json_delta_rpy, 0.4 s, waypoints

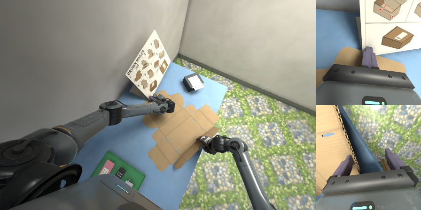R 402 -223 812, 2 5 -100, -37 -93 -5, 94. L 521 265 833, 19 80 -56, 97 -22 1, 0. Base. Camera 209 28 1673, 32 18 -93, 49 -87 0

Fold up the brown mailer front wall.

{"right": {"position": {"x": -8.3, "y": -13.4, "z": -11.5}, "rotation": {"roll": -3.6, "pitch": 1.6, "yaw": -0.3}}, "left": {"position": {"x": -1.1, "y": 14.2, "z": -5.0}, "rotation": {"roll": 0.2, "pitch": 0.0, "yaw": 0.3}}}
